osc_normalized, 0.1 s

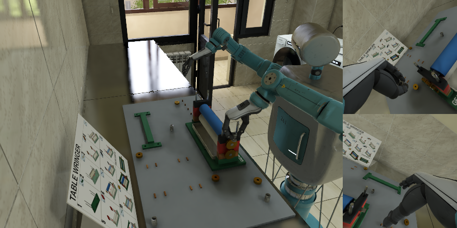R 450 -371 253, 18 21 -96, 97 -21 14, 95, tips 15 -8 124, 21 102 125, 4 102 125. L 467 96 207, 0 1 -100, -98 21 0, 9, tips 15 -34 124, 21 -58 125, 4 -58 125. Base. Camera 851 747 713, -20 -84 -50, -97 25 -2

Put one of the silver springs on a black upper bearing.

[0.000, 0.000, 0.000, 0.000, 0.000, 0.000, -0.98, 0.000, 0.000, 0.000, 0.000, 0.000, 0.000, 0.000, 0.000, 0.000, 0.013, -0.079, 0.053, -0.004, -0.014, 0.082, 1.00, 0.000, 0.000, 0.000, 0.000, 0.000, 0.000, 0.000, 0.000, 0.000, 0.000, 0.000, 0.000]
